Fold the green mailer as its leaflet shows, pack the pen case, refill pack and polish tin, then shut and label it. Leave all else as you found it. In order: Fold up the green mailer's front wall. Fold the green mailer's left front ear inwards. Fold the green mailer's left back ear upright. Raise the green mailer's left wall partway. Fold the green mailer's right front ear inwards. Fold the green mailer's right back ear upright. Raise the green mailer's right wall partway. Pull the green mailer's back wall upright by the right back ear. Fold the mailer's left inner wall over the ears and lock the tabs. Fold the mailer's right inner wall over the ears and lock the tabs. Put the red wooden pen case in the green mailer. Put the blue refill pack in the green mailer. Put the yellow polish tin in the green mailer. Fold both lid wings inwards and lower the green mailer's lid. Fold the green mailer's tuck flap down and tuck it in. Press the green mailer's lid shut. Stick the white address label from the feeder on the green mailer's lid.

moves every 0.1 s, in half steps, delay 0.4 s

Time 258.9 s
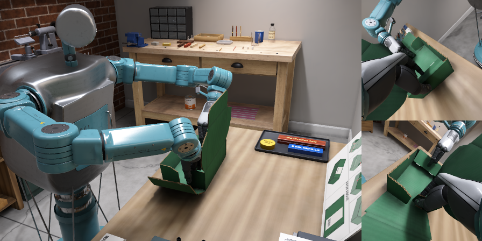C524 R500630451491599505548500587000t517539624i517550625m506546561e428577405 L515624496507600502542495590020t515478625i515429625m506457574e498590581

hold
L493508502518494492500t500494500
L484512502533488487500
L489514502538490485500t500494500i500501500e503468458
L498516506536496486500t501494498i501508498
L503514508528498489500t502494498m500500498
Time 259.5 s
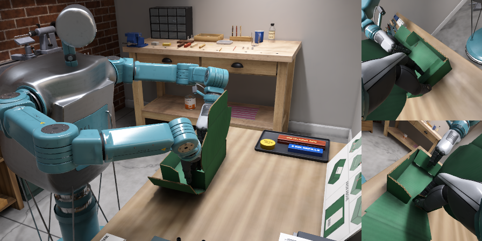C524 R500630451491599505548500587000t517539624i517550625m506546561e428577405 L515625496512598513541483590020t515478625i515429625m506457574e499587576

L505512508519498495500
L505510510t501494499i501507499m500500497
L506508513502500501500
L506506513487502506500
L506506513474502511500
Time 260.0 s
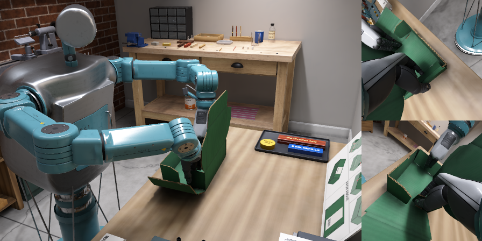C524 R500630451491599505548500587000t517539624i517550625m506546561e428577405 L513626497522589540531455583016t514474624i514429625m506457574e500580566

L506504511469502514500
L505500510468502516500t501498499
R498514499501500503500 L505498510469502514500
R500508500500500500500 L505498508470502512500
R501506498 L507496509472500513500i501507499
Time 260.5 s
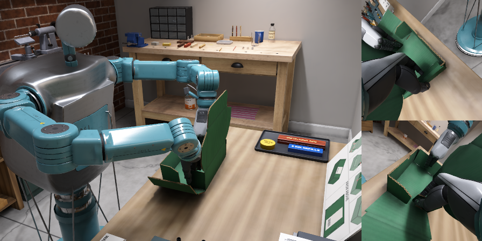C524 R500630451491599505548500588000t517539624i517550625m506546561e428577405 L513627498519593532533463587014t515471624i514428625m506457571e500582571

R501506498 L506494511474500511500t500499500
R503506499 L506496511477502508500
L505498508482502508500t500499500
L504498506490500505500t500499500
Lt500499500i501505499
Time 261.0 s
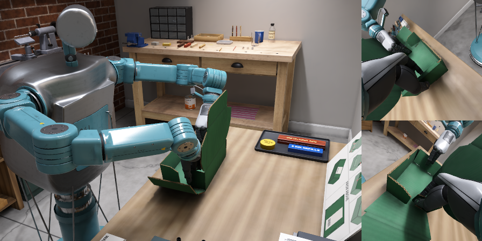C524 R500630451492600505548500588000t517539624i517550625m506546561e428577404 L513626499508600505537493593010t515469623i515431625m506457571e498590583

Lt500499500
Li501506499
Lt500499500
hold
hold
